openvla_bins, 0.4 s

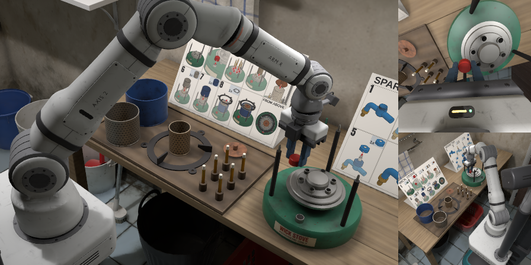R 245 62 1151, -3 80 60, 63 48 -61, 30. Base. Camera 884, 4 -80 -60

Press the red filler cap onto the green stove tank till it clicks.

129 171 72 130 86 97 1 128 128 128
